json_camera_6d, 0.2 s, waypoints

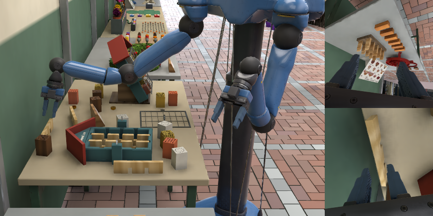R -513 27 1799, -20 98 9, 97 19 13, 32. L 214 45 1351, -45 85 -27, 79 24 -56, 72. Base. Camera 797, 2 -93 -36
{"right": {"position": [-0.513, 0.027, 1.799], "rotation": [-0.107, -0.115, 0.988, 0.974, 0.186, 0.128], "gripper": 0.032}, "left": {"position": [0.214, 0.045, 1.351], "rotation": [0.414, 0.461, 0.785, 0.794, 0.239, -0.560], "gripper": 0.072}, "base": [0.000, 0.000, 0.000]}

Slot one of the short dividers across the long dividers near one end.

{"right": {"position": [-0.516, 0.049, 1.802], "rotation": [-0.107, -0.116, 0.987, 0.974, 0.186, 0.127], "gripper": 0.031}, "left": {"position": [0.214, 0.045, 1.351], "rotation": [0.415, 0.461, 0.785, 0.794, 0.238, -0.559], "gripper": 0.072}, "base": [0.000, 0.000, 0.000]}
